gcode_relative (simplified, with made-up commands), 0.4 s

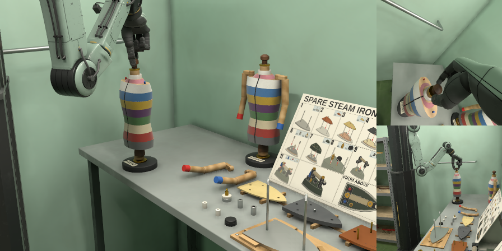R 321 335 376, 1 -1 -100, 40 92 -1, 20, tips 18 28 149, 23 80 150, 8 54 85, -14 50 75. Base. Camera 43 -1259 598, 27 93 -27, 96 -28 -2

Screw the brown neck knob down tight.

G91 G1 X0.0 Y0.0 Z0.0 A0.0 B0.0 C0.0 S2.8
M100 (thumb) -11.7 12.3 -0.8
M100 (index) 12.1 -12.0 -1.3
